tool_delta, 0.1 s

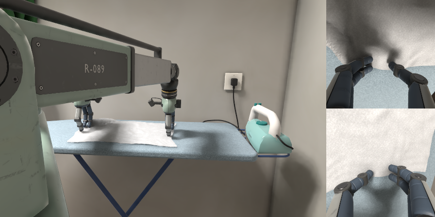R 28 279 857, 2 97 22, 9 -22 97, 34, tips 0 -26 146, 12 25 147, -12 25 147. L -339 281 900, 0 100 0, -9 0 -100, 35, tips 0 27 145, 12 -25 147, -12 -25 147. Camera 1182, 0 22 98, 100 -1 0

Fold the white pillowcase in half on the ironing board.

R500500502500500500504t500497501i500500500m500500500 L500500502t500500500i500500500m500500500
